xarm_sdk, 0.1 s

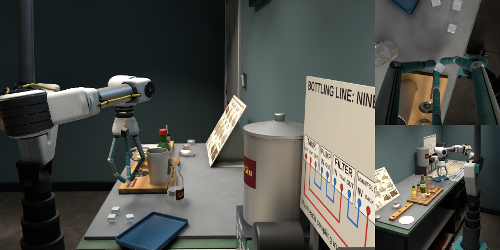R 400 -209 97, 0 0 -100, -94 35 0, 16, tips 0 -11 197, 15 6 199, -15 5 199. Base. Camera 615 -1276 481, -2 98 -19, 100 2 -2
arm.set_servo_cartesian([399.6, -209.3, 97.1, 179.8, 0.0, -110.3])
arm.set_gripper_position(77)
arm.move_thumb(0.0, -11.5, 197.1)
arm.move_index(14.9, 6.0, 198.6)
arm.move_middle(-14.6, 5.1, 198.7)
base.move(0.0, 0.0, 0.0)

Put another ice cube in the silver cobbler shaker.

arm.set_servo_cartesian([424.8, -171.7, 139.8, 179.8, 0.0, -110.2])
arm.set_gripper_position(5)
arm.move_thumb(0.0, -9.5, 197.1)
arm.move_index(5.0, 2.8, 195.6)
arm.move_middle(-3.6, 2.2, 195.7)
base.move(0.0, -0.2, 0.0)
